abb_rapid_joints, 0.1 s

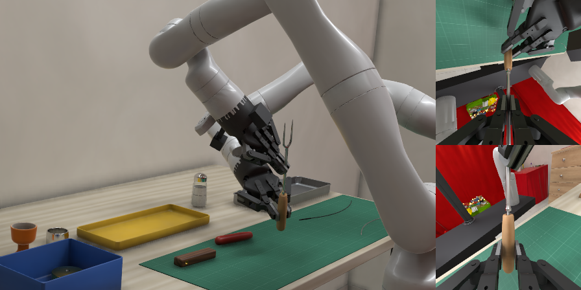R joints 5 67 -31 64 -26 91 111, 419 21 97, -76 51 -40, 63 74 -25, 18. L joints 4 36 -13 80 -27 94 -7, 400 92 212, -57 -42 -70, 8 -88 46, 5. Camera -153 1389 501, 46 -87 -18, -87 -48 7
T_ROB_R: MoveAbsJ [4.7,67.5,-30.9,63.8,-26.4,91.3,111.3], vmax, fine, tool0;
T_ROB_R: g_MoveTo 18.4;
T_ROB_L: MoveAbsJ [4.4,36.4,-12.8,79.6,-27.0,94.3,-7.3], vmax, fine, tool0;
T_ROB_L: g_MoveTo 4.9;

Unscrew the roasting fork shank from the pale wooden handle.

T_ROB_R: MoveAbsJ [4.8,67.6,-30.9,63.4,-26.3,91.7,111.4], vmax, fine, tool0;
T_ROB_R: g_MoveTo 0.0;
T_ROB_L: MoveAbsJ [-3.6,35.1,-10.5,91.5,-39.8,88.5,-11.8], vmax, fine, tool0;
T_ROB_L: g_MoveTo 0.0;
